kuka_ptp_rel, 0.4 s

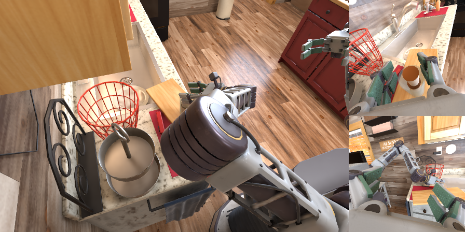R joints 42 21 -10 109 -62 87 -11, 463 -58 372, -28 96 -7, 89 23 -41, 112. L joints -43 136 34 125 -134 81 123, 609 334 165, 70 54 -47, 62 -79 1, 60. Torso joints 347. Camera 123 589 742, 55 -22 -81, -33 -94 4

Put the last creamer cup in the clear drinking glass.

R: PTP_REL {A1 -0.02, A2 0.01, A3 0.02, A4 0.08, A5 0.01, A6 -0.01, A7 0.03}
L: PTP_REL {A1 7.37, A2 -0.92, A3 3.56, A4 4.65, A5 7.58, A6 4.03, A7 -3.77}
L: GRIP(86.2)
